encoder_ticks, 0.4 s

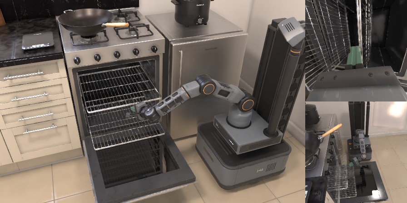R joints 1 53 68 -86 64 26, 701 -184 541, 32 -90 -28, 10 -26 96, 0. Torso joints 9. Camera 1046 1204 1584, -26 -78 -57, -95 32 -1
2064,2650,2816,1072,2774,2347,0,9

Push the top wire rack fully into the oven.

2092,2650,2808,1063,2751,2336,0,8
